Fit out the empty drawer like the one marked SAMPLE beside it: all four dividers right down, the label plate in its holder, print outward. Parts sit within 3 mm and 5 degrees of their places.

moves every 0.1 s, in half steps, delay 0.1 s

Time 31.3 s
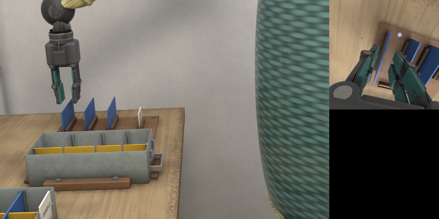C519 R426607603500600500600500496030e533492602

R496534499500502500500
R499520499
hold
hold
R500500500500500500470
hold
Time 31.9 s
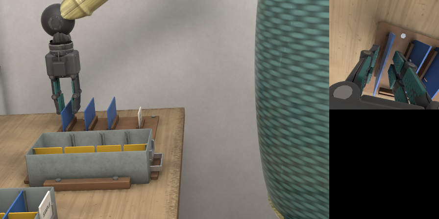C519 R425613603500600500600500495030e530495601

hold
hold
hold
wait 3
R501474499e508492503
R500448497e516478502
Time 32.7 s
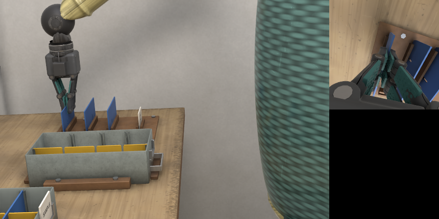C519 R425613603500600500600500495002e530495601

R500420494e520460494
R503408483e523450489
R507418453e519446482
R512446424e512448475
R513472403e500454469
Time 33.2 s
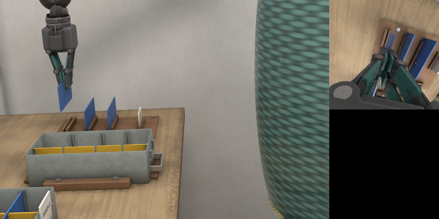C519 R426594598500600500600500495002e535484599

R515490393e495462469
R516500391e490466467
R518500393e489466463
R518500393e488470462
R516498391e485470459
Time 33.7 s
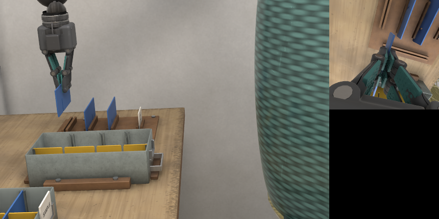C519 R431590570500600501600500495002e534473590

R516498391e482472456
R516498391e481472455
R516500394e479476453
R516502403e481478455
R512512429
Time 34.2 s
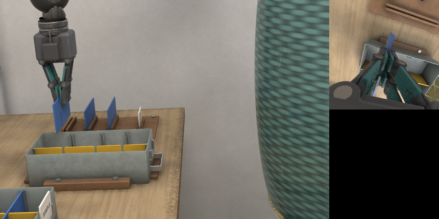C519 R436590540500600501600500495002e529465577

R506522460
R502518484
hold
hold
hold
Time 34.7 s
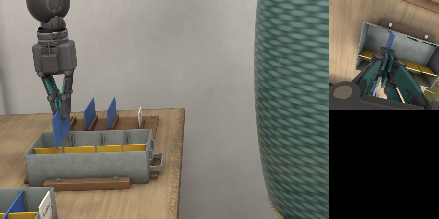C519 R438594530500600500600500495002e525464571

R501508499
R503518500
R501522501
R500520500
R499524499e489514506
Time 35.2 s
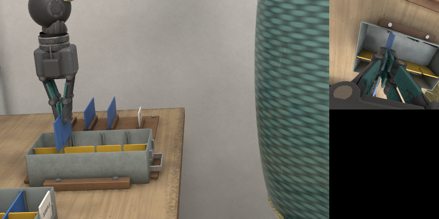C519 R438597530501600500600500495002e524465571

R500530500
R500540500
R501546499
R501546499e480524500
R500542500
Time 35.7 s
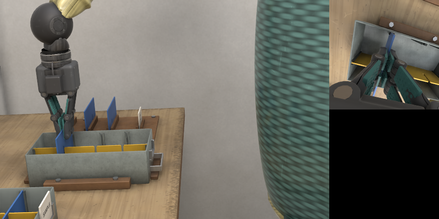C519 R438606530500600500600500495002e519469570

R499532501
R500520500
R501510499
hold
hold
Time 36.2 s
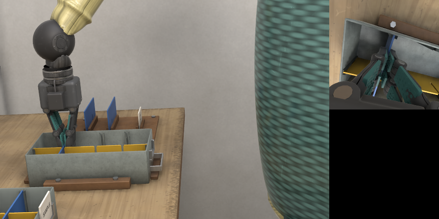C519 R438614530500600500600500495002e516473570

hold
R500502500500500500510
R500502500500500500509
hold
hold
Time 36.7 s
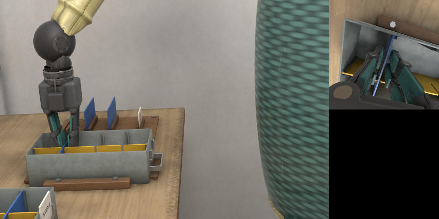C519 R438614530500600500600500495015e516473570

hold
R500486497
R500468500500500500515
R503452511e530480516
R508444531e541480530
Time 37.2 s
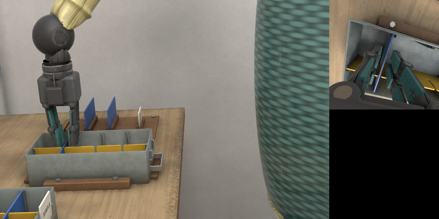C519 R438610530500600500600500495029e517471570

R515458558e546484539
R521482581e545496548
R522500591e543508555
R523506595e543510555
R526506595e545512551
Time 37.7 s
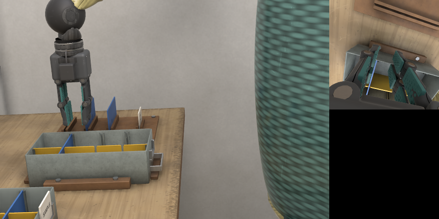C519 R442603549500600500600500495030e529469581

R525502594e545512548
R525502594e543512547
R523502595e543512544
R525504594e543516544
R525504594e544518541
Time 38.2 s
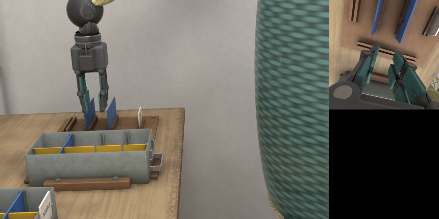C519 R449604576500600500600500495030e542472595

R523504592e541518539
R523502589e539518534
R519502574e532514527
R515502555
R508500531
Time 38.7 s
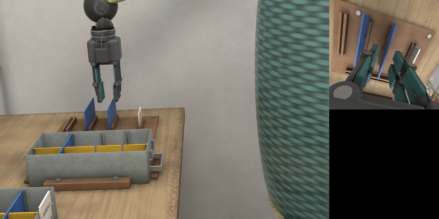C519 R455605599500600500600500495030e553478606

hold
hold
hold
R500502500
R499516501500498500500
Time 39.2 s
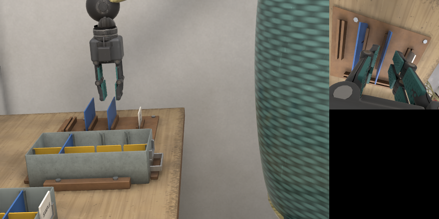C519 R455605601500600500600500495030e554478607

R497530500
R499538499
R501534499e489520506
R500520500
hold
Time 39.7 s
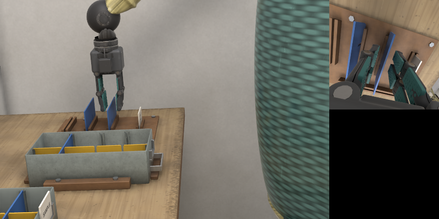C519 R455613602500600500600500496030e551482608

hold
R501500499500500500470
hold
hold
hold
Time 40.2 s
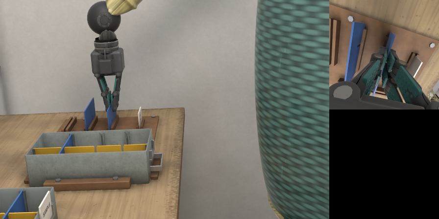C519 R455613602500600500600500496002e551482608

hold
hold
R500478500
R499456499
R500430497e524468493
R501416490e530462490
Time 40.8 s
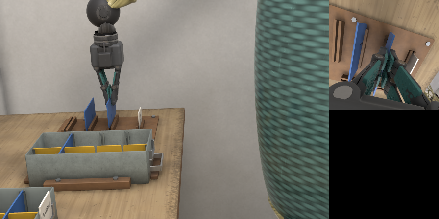C519 R455607602500600500600500496002e553480607

R506418469e527454482
R510434442e517454475
R513462419e506458472
R516486405e495464469
R516498403e488468467
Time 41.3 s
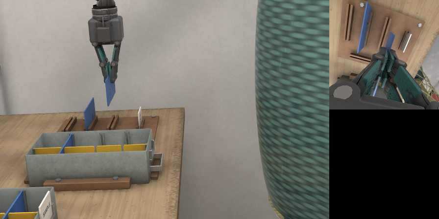C519 R458590588500600501600500496002e559468602

R519498403e483470466
R519498403e482470465
R518500401e480472463
R518500401e478474460
R518498404e478474457
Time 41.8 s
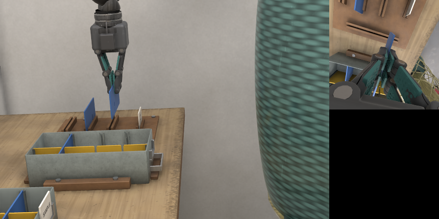C519 R463590561500600501600500496002e554459591

R519498403e476476456
R518498401e475476452
R516500405e474476450
R516502414e475482455
R512512441
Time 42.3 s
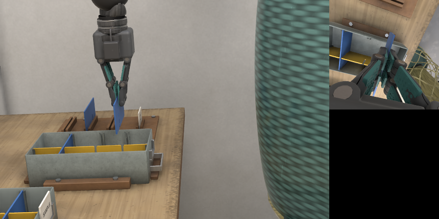C519 R469590535500600501600500496002e547451578

R507524470
R501518490
hold
R500500500
hold
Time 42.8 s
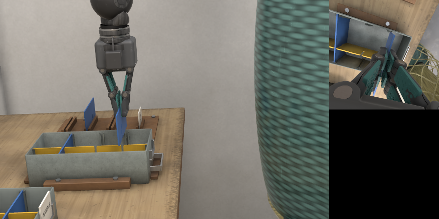C519 R470594529500600500600500496002e543450572

hold
R500508500
R500516500
R500520500
R500522500
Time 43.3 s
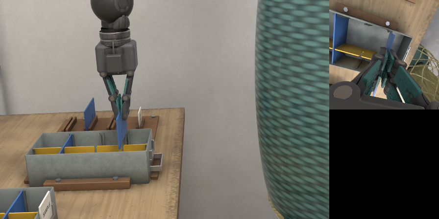C519 R470596529500600500600500496002e541451572

R500524500e484512501
R500528500e480514503
R500540500e473516496
R500548500e466518488
R500546500e468518487
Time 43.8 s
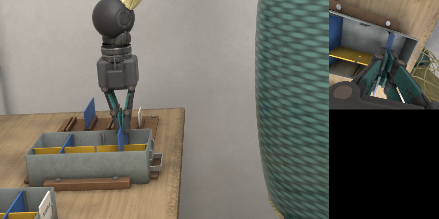C519 R470605529500600500600500496002e536454571

R500540497e470518490
R501532499
R500520500
R500510500
hold
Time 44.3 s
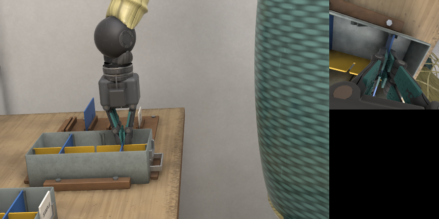C519 R470614529500600500600500496002e529458569

hold
R500502500500500500510
R500502500500500500509
hold
hold
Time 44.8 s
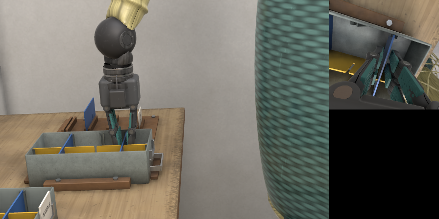C519 R470614529500600500600500496015e528459568

R501488499
R500470500
R496454510500500500515e535484521
R488444525e546488536
R478456552e542500546
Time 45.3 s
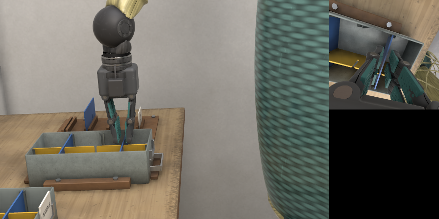C519 R469607530500600500600500496020e533456570

R468482573e528520551
R463500587e517532554
R461506592e514536551
R463504590e512536547
R463504587e510536541
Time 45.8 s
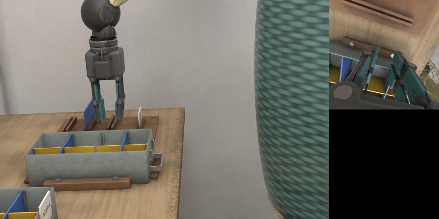C519 R460603552501600500600499496030e540461584

R461504589e507534538
R460504590e505536537
R461504592e503536534
R463504590e501536530
R463502587e498538527
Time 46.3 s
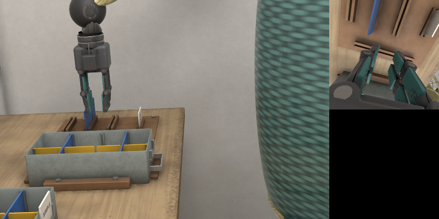C519 R449604576500600499600500496030e543472596

R463504585e497538525
R468502573e494532520
R477502554e494524511
R486500531e496514504
R494500511e499504501
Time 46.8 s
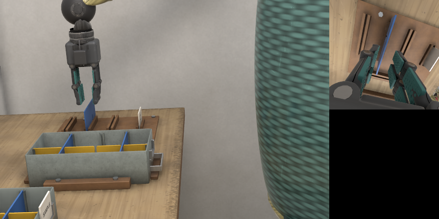C519 R440605596500600499600500496030e542482602

Re499498499
hold
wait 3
R499498499
hold
hold
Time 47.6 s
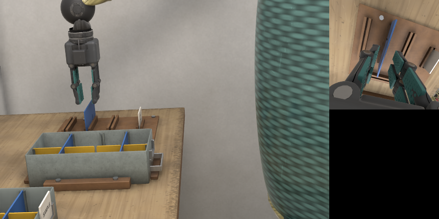C519 R440605596500600500600500496030e542482602

hold
R499516499
R499532499e487518504
R500538500501502499500e487520504
R500534500
R501520499
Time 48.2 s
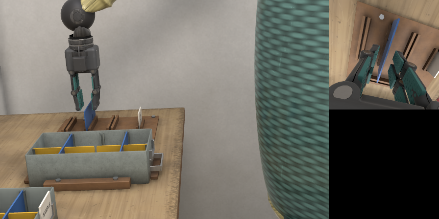C519 R440610596500600500600500495030e540485603

R500504497
hold
R500500500500500500470
hold
hold
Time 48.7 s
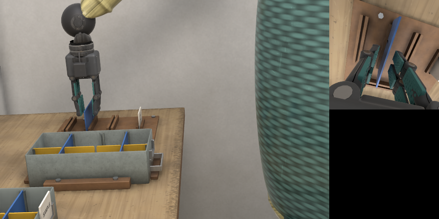C519 R440613596501600500600499495030e538486602

hold
hold
hold
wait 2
R500476500
R500450497
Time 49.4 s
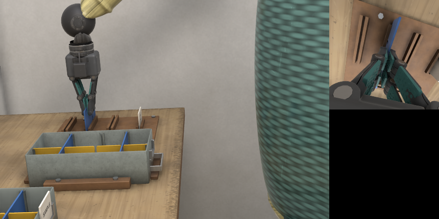C519 R440613596501600500600499495002e538486602

R500420494e528462495
R502408487500496500500e533460496
R504422476500474500500
R507450462499448499500
R510476451499430499500e517502511
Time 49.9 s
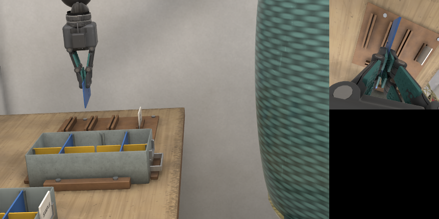C519 R441592592500600501600500509002e545477601

R509488446500422500500e514510514
R513496442500418500500e510514516
R513498439499418499500e506516514
R513500436499418499500e501518513
R513502436500416500500e500518511
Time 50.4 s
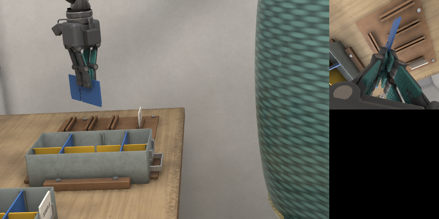C519 R444590577500600500566500575002e549478604

R512500438500416500500e499518510
R512500438499418499500e496520510
R513500436499418499500e494520508
R513500436500418500500e493518507
R513500436500418500500e491518506
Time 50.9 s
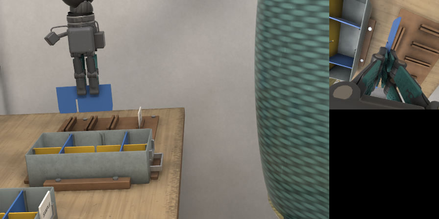C519 R448590560500600500493500600002e548483607

R513500439499418499500e487518504
R512500438499416499500e486520503
R512500438500416500500e484520501
R513500436500418500500e483520500
R512498438497418500500e482518498
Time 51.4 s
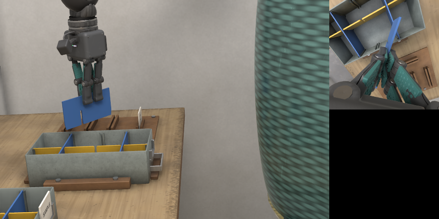C519 R452590543500600501424500565002e544488607

R513502439499418499500e479520498
R512504444500424500500e477520497
R509514460500448500500e482520498
R504522479499474499500
R503518492497490500500
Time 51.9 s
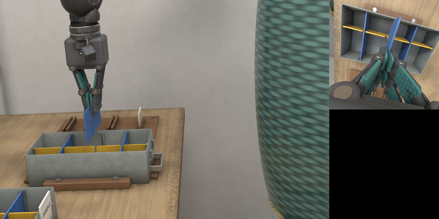C519 R455592529500600500400500507002e539493606

R500506497499496501500
hold
hold
R501508501
R503516500
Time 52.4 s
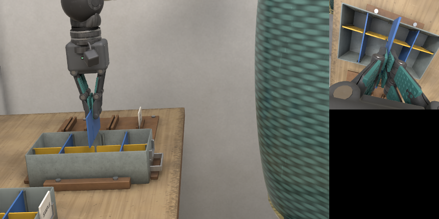C519 R455594528500600499400500504002e538495607

R503520500
R501520499
R500526500
R500532500e489518500
R500540500e487522501
